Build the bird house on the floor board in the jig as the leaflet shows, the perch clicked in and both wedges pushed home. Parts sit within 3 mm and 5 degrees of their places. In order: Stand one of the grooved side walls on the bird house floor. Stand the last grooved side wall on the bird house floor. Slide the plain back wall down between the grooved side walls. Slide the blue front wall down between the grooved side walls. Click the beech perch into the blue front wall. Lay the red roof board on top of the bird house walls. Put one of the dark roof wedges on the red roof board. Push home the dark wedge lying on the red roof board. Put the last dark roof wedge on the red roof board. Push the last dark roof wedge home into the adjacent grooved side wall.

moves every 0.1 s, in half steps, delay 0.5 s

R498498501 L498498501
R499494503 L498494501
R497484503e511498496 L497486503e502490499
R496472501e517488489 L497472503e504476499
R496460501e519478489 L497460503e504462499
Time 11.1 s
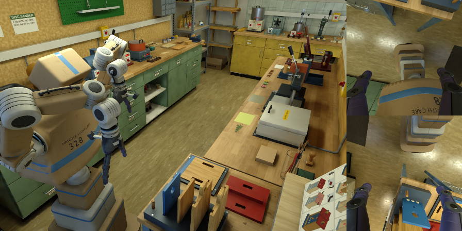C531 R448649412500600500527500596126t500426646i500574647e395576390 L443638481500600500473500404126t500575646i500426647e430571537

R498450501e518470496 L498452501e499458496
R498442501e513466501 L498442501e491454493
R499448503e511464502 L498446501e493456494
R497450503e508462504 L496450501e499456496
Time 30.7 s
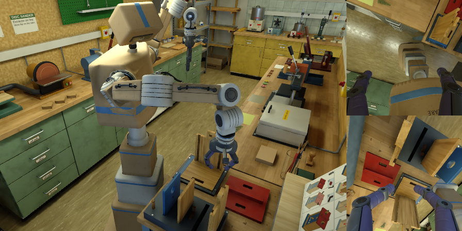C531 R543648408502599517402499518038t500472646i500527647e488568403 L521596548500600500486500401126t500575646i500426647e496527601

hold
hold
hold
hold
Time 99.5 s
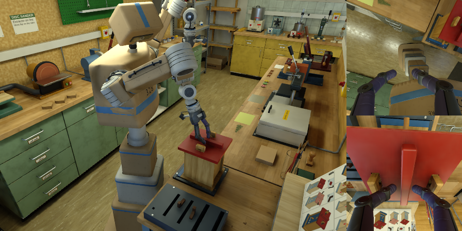C531 R538654465538591482550496586032t500475646i500524647e505556438 L521596549501600499486500401029t500523646i500477646e497528601

R480520383506496514500e432552403
R478534389506496514500e441566417
R475556403506496517500e460572438
R475578419506496520500e477578454
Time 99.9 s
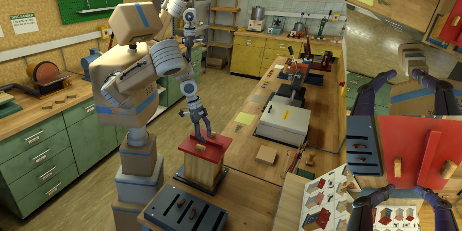C531 R535646450533593484549497587036t500473646i500526647e493552420 L521596549501600499486499401029t500523646i500477646e497528601

R472596436506494520500e495578470
R473602450506494520500e502572480
R474598457505496518500e508568488
R476588464506496517500e513560495
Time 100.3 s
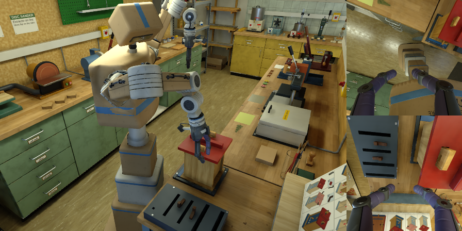C531 R532651425524596490547497588036t500473646i500526647e478563399 L521596548501600500486500401029t500523646i500477646e497528602

R481564474505496513500e510544498
R488540483502498507500e507532498
R493518493500500503500
hold
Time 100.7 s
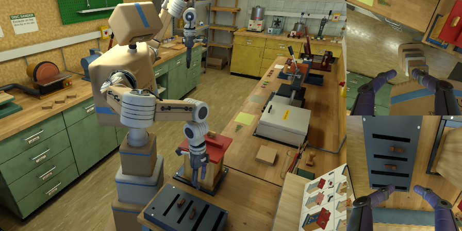C531 R526670410510599496544499590036t500473646i500526647e475578391 L521596548501600500486500401029t500523646i500477646e497528602

hold
hold
hold
hold
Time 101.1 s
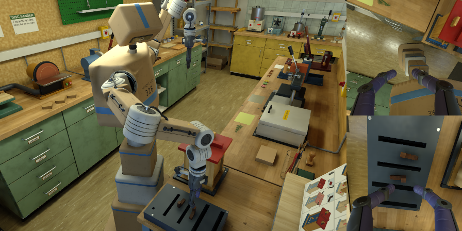C531 R522685404500600500542500591036t500473646i500526647e477589390 L521596548501600500486500401029t500523646i500477646e497528602

hold
R499496504
hold
R500496503
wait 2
R497508503t500505500i500494500
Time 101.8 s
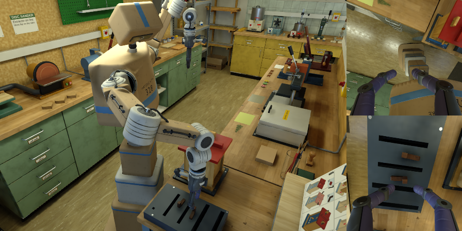C531 R522686403500600500543500591036t500473646i500526647e477589390 L521596548501600500486500401029t500523646i500477646e497528602

R497520503
R497532503t500505500
R497536503501502499500t500505500i500494500
R497532503t500505500i500494500
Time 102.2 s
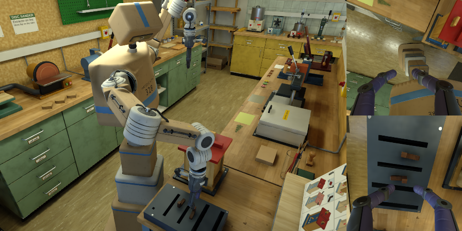C531 R522686403500600500542500591036t500473646i500526647e477589390 L521596548501600500486500401029t500523646i500477646e497528602

R497524503t500505500i500494500
R497512503t500505500i500494500
Rt500505500i500494500
Rt500505500i500494500
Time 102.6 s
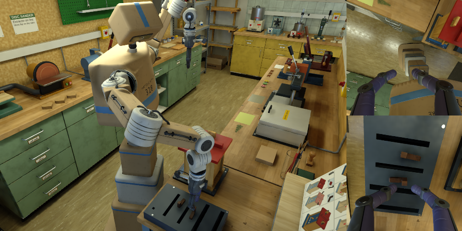C531 R522690404500600500543500590027t500478646i500521647e478591391 L521596548501600500486500401029t500523646i500477646e497528602

Rt500501500i500498499
Rt500514493i500477488
Rt500528483i500459471
R497494503t500537473i500450455
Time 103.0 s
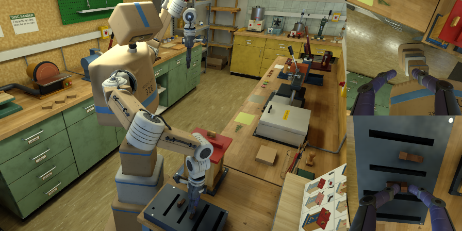C531 R522696404500600501543499590014t500484646i500515647e479594391 L521596548501600500486500401029t500523646i500477646e497528602

R497478503i500451457
R500456506t500535475
R506428514t500534476i500450457
R514404526501502501500
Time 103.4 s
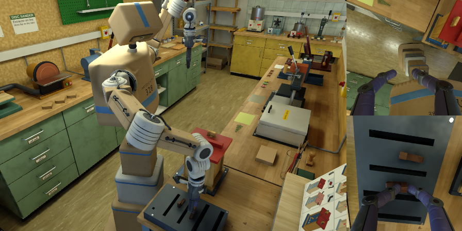C531 R522696404500600501543499590008t500487646i500512647e479594391 L521596548501600500486500401029t500523646i500477646e497528602

R520388538503504500500e509444511
R524380544503506500500
R524378547e519430523
R526380549503506500500e524420533
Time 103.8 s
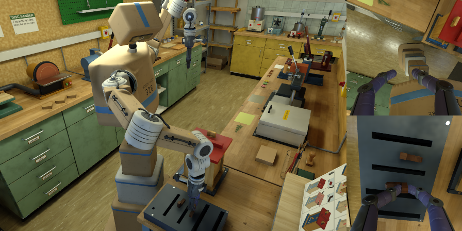C531 R522692404501600501543499590005t500489644i500511646e478592391 L521596548501600500486500401029t500523646i500477646e497528602

R529392560e527414544
R529406574501504499500e533426553
R534432595500504500500e547446561
R537462613
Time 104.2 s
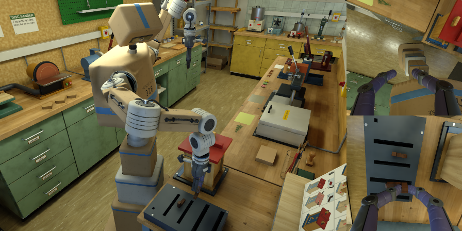C531 R526671410502600502545497589005t500489644i500511646e478582392 L521596548500600500486500401029t500523646i500477646e496529601

R537484622503502500500
R537494625e562484577
R535498623e558480590
R536496626501502499500e557488597
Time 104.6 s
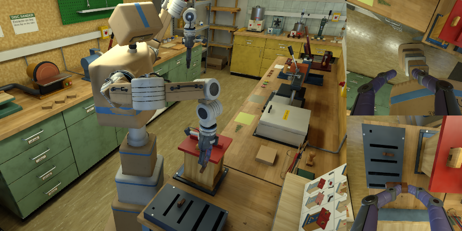C531 R532649422502600503548496588005t500489644i500511646e483566400 L521596548501600500486500401029t500523646i500477646e497528602

R534496622e551502594
R535496623e549506603
R535498620e541512606
R532502615e532516606
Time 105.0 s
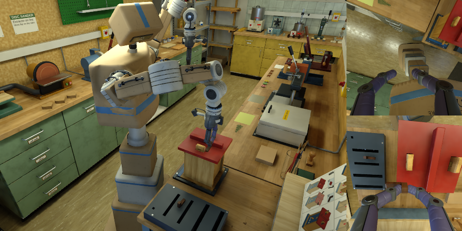C531 R540645446502600504550496587005t500489644i500511646e495561414 L521596548501600500486500401029t500523646i500477646e497528601

R524522585501502499500e524526580
R513542550
R504546520
R499538504
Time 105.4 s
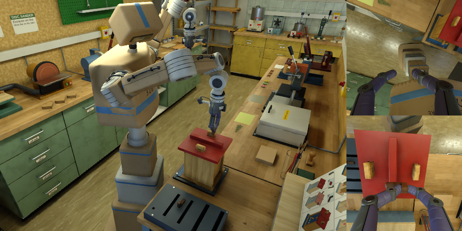C531 R548644471502600504551496586005t500489644i500511646e506559435 L521596549501600500486500401029t500523646i500477646e497528601

R499522499
R497506497
hold
hold
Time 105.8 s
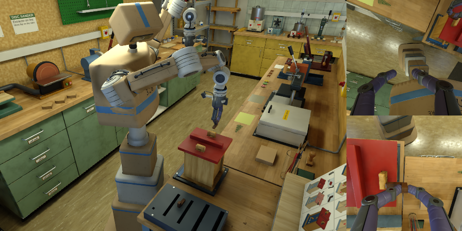C531 R554649490502600504551495586005t500489644i500511646e512564452 L521596549501600499486500401029t500523646i500477646e497528601

hold
hold
R497498497
R496498496
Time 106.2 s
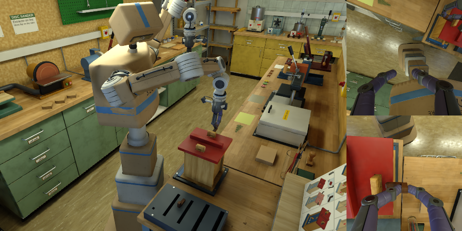C531 R554655491502600505551495586005t500489644i500511646e513568452 L521596549501600500486500401029t500523646i500477646e497528602

hold
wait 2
R497498497
R494500495
R493502493
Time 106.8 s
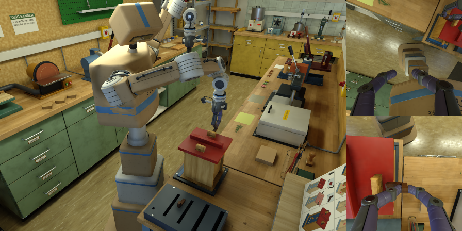C531 R554655490503600505551495586005t500489644i500511646e513568452 L521596549501600499486500401029t500523646i500477646e497528602

R491504492
R491502492501498499500
R491500492t500533477i500450455
R493498490500500500500
R491498492
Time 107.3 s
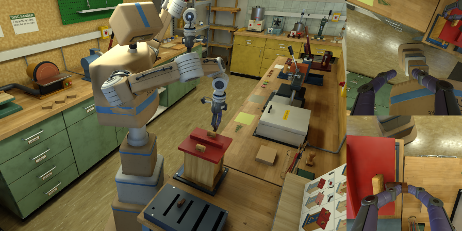C531 R554655490503600505551495586005t500489644i500511646e513568451 L521596549501600499486500401029t500523646i500477646e497528602

R493498493
hold
hold
hold
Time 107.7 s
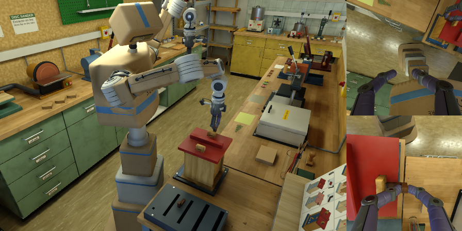C531 R552656488503600505551494586005t500489644i500511646e513568448 L521596549501600499486500401029t500523646i500477646e497528602

Rt500518491i500469483
Rt500499500i500499500
Rt500498500i500502500
Rt500497500i500502500
Ri500501499
hold
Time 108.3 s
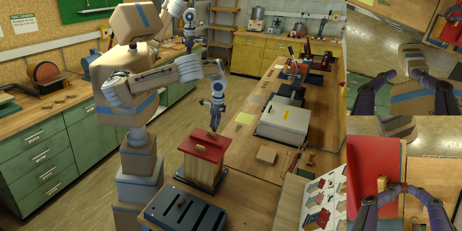C531 R552656487503600505551494586005t500489644i500511646e513568447 L521596549501600499486500401029t500523646i500477646e497528602

hold
hold
R496482499
R496466496
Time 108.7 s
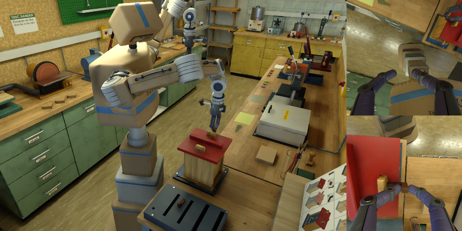C531 R552656487503600505551494586011t500487644i500515647e513568447 L521596549501600499486500401029t500523646i500477646e497528602

R493456490t500501500i500498500
R485458481497500500500
R475470466494500503500t500500501i500501500
R470486456493500504500t500498501i500502500
R472496457494502503500t500497501i500503500e488486475
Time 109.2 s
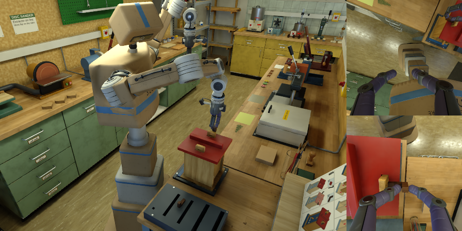C531 R552654487503600505551494586013t500486644i500516646e512567447 L521596549501600499486500401029t500523646i500477646e497528602

R478498465494502503500t500497501e491490481
R485498481
hold
R496498502
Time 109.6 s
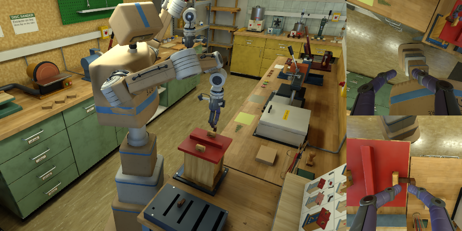C531 R548647482502600503551497586012t500486645i500515646e510562444 L521596549501600499486500401029t500523646i500477646e497528602

hold
Rt500493500i500506500
Rt500481500i500518500
Rt500471500i500529500
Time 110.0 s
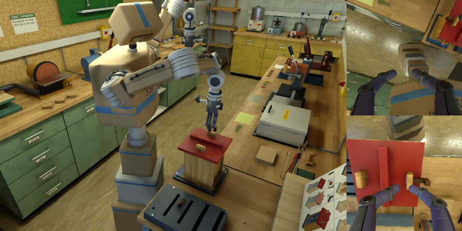C531 R545647476500600500552500586017t500483646i500517646e508560439 L521596548501600500486500401029t500523646i500477646e497528602

Rt500465500i500536500
Rt500462500i500539500
Rt500473500i500532499
Ri500519499
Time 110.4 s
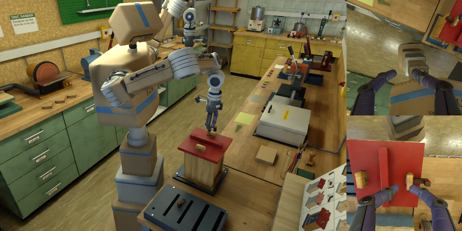C531 R545647476500600499552500586023t500479646i500519646e508560439 L521596549501600499486500401029t500523646i500477646e497528602

Rt500494499
Rt500497499
hold
Rt500499500
